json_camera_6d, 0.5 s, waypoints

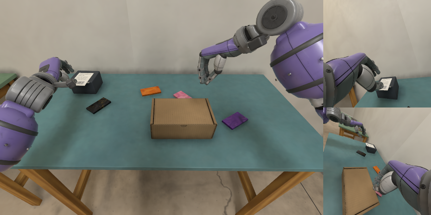R 138 -87 487, -9 74 67, -74 -50 46, 0, tips 15 42 123, 21 52 125, 4 49 125, -12 51 122. L -333 -119 571, 4 6 100, 41 91 -7, 26, tips 15 -27 125, 21 -67 125, 4 -68 125, -13 -68 121. Base. Head 0 42. Camera 480, 0 -74 -67
{"right": {"position": [0.138, -0.087, 0.487], "rotation": [-0.672, 0.449, -0.589, -0.735, -0.501, 0.457], "gripper": 0.000, "thumb": [0.015, 0.042, 0.123], "index": [0.021, 0.052, 0.125], "middle": [0.004, 0.049, 0.125], "ring": [-0.012, 0.051, 0.122]}, "left": {"position": [-0.333, -0.119, 0.571], "rotation": [0.911, -0.413, -0.006, 0.412, 0.908, -0.072], "gripper": 0.026, "thumb": [0.015, -0.027, 0.125], "index": [0.021, -0.067, 0.125], "middle": [0.004, -0.068, 0.125], "ring": [-0.013, -0.068, 0.121]}, "base": [0.000, 0.000, 0.000], "head": [0.000, 0.733]}

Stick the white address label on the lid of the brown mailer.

{"right": {"position": [0.138, -0.032, 0.536], "rotation": [-0.672, 0.460, -0.581, -0.735, -0.509, 0.448], "gripper": 0.000, "thumb": [0.015, 0.045, 0.123], "index": [0.021, 0.050, 0.124], "middle": [0.004, 0.049, 0.125], "ring": [-0.012, 0.051, 0.122]}, "left": {"position": [-0.334, -0.065, 0.619], "rotation": [0.910, -0.413, -0.012, 0.412, 0.909, -0.058], "gripper": 0.026, "thumb": [0.016, -0.026, 0.125], "index": [0.021, -0.067, 0.126], "middle": [0.004, -0.068, 0.125], "ring": [-0.013, -0.067, 0.122]}, "base": [0.000, 0.000, 0.000], "head": [-0.001, 0.733]}
